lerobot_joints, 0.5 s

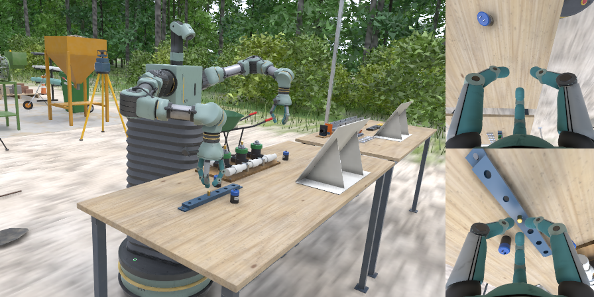R joints 67 72 -72 93 -130 104 67, 445 -487 66, 0 0 -100, -19 98 0, 23, tips 0 -20 147, 17 9 147, -17 10 147. L joints 118 51 -124 98 -101 92 -151, 499 332 183, 0 0 -100, -96 -28 0, 42, tips 0 29 147, 25 -15 146, -25 -15 147. Torso joints 349. Base. Camera 922 -1572 484, -36 90 -24, 92 38 6
{"right_j1.pos": 67.0, "right_j2.pos": 72.0, "right_j3.pos": -72.2, "right_j4.pos": 93.4, "right_j5.pos": -130.1, "right_j6.pos": 104.3, "right_j7.pos": 67.0, "right_grip.pos": 16, "right_thumb_x.pos": 0.0, "right_thumb_y.pos": -19.5, "right_thumb_z.pos": 146.6, "right_index_x.pos": 16.7, "right_index_y.pos": 9.5, "right_index_z.pos": 146.6, "right_middle_x.pos": -16.7, "right_middle_y.pos": 10.0, "right_middle_z.pos": 146.6, "left_j1.pos": 118.1, "left_j2.pos": 51.2, "left_j3.pos": -123.6, "left_j4.pos": 98.0, "left_j5.pos": -101.4, "left_j6.pos": 92.1, "left_j7.pos": -151.2, "left_grip.pos": 30, "left_thumb_x.pos": 0.0, "left_thumb_y.pos": 29.1, "left_thumb_z.pos": 146.7, "left_index_x.pos": 24.8, "left_index_y.pos": -14.6, "left_index_z.pos": 146.4, "left_middle_x.pos": -25.5, "left_middle_y.pos": -14.5, "left_middle_z.pos": 146.6, "t1.pos": 348.7, "forward.pos": 0.0, "left.pos": 0.0, "turn_left.pos": 0.0}

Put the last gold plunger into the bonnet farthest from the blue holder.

{"right_j1.pos": 66.4, "right_j2.pos": 71.7, "right_j3.pos": -72.2, "right_j4.pos": 93.2, "right_j5.pos": -130.1, "right_j6.pos": 103.6, "right_j7.pos": 67.5, "right_grip.pos": 16, "right_thumb_x.pos": 0.0, "right_thumb_y.pos": -18.8, "right_thumb_z.pos": 146.9, "right_index_x.pos": 16.6, "right_index_y.pos": 9.4, "right_index_z.pos": 146.7, "right_middle_x.pos": -16.6, "right_middle_y.pos": 9.7, "right_middle_z.pos": 147.0, "left_j1.pos": 118.1, "left_j2.pos": 51.2, "left_j3.pos": -123.6, "left_j4.pos": 98.0, "left_j5.pos": -101.4, "left_j6.pos": 92.1, "left_j7.pos": -151.2, "left_grip.pos": 30, "left_thumb_x.pos": 0.0, "left_thumb_y.pos": 29.1, "left_thumb_z.pos": 146.8, "left_index_x.pos": 25.1, "left_index_y.pos": -14.7, "left_index_z.pos": 146.5, "left_middle_x.pos": -25.6, "left_middle_y.pos": -14.5, "left_middle_z.pos": 146.6, "t1.pos": 348.7, "forward.pos": -0.1, "left.pos": 0.0, "turn_left.pos": 0.0}
